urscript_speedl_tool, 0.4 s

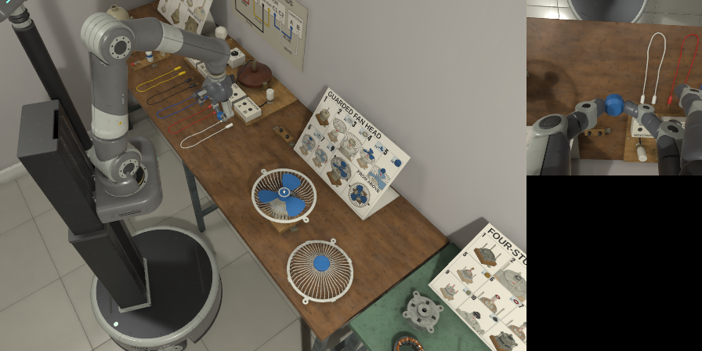R -157 1157 1147, 0 100 0, -57 -1 82, 23, tips 0 -24 175, 30 95 176, 0 22 177, -30 97 176. Base. Camera 1388, 0 80 60, 100 0 0

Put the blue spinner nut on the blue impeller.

speedl(in_tool([-0.010, -0.295, 0.002, -0.02, 0.00, -0.37]), a=5)
rq_move(241)
set_thumb([0.000, 0.000, 0.000])
set_index([0.000, 0.000, 0.000])
set_middle([0.000, 0.000, 0.000])
set_ring([0.000, 0.000, 0.000])
set_base([0.000, 0.000, 0.000])
